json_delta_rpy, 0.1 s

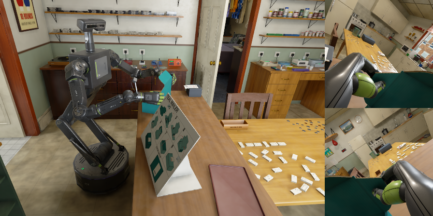R 613 -141 1044, 34 90 -28, 94 -31 16, 0, tips 17 42 124, 21 54 126, 4 53 125, -12 52 121, -27 53 109. L 611 141 1052, 39 -89 -24, -92 -36 -16, 0, tips 16 -40 124, 21 -53 126, 5 -51 124, -12 -49 122, -27 -50 109. Base. Camera 927 -1284 1538, -23 87 -44, 96 27 3

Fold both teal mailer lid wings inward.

{"right": {"position": {"x": -1.7, "y": 0.6, "z": 0.1}, "rotation": {"roll": -0.1, "pitch": 0.1, "yaw": -3.9}}, "left": {"position": {"x": -2.6, "y": -0.6, "z": 0.5}, "rotation": {"roll": -0.3, "pitch": 0.2, "yaw": 3.9}}}
